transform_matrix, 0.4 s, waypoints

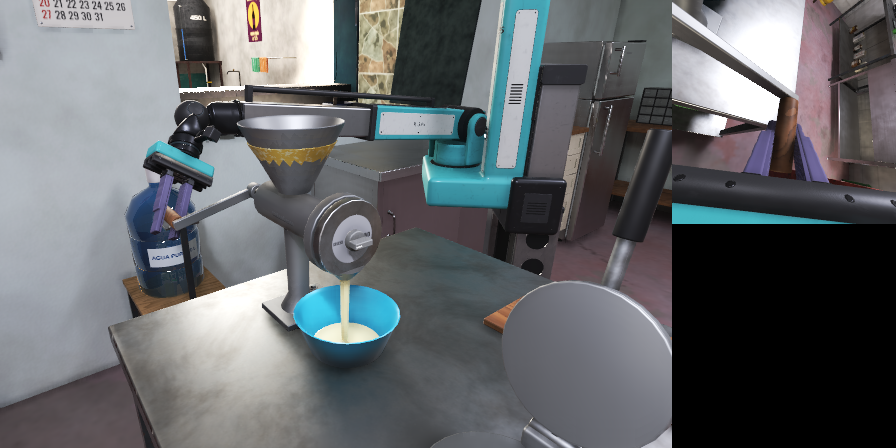R 676 760 141, -5 71 -70, 59 59 55, 25. Camera 242 1463 445, 14 -92 -36, -99 -14 -1
matrix: -0.807 0.588 -0.047 0.676 0.387 0.588 0.710 0.760 0.445 0.555 -0.703 0.141; gripper: 0.025

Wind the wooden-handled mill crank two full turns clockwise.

matrix: -0.811 0.584 -0.043 0.640 0.386 0.589 0.710 0.722 0.440 0.559 -0.703 0.046; gripper: 0.019
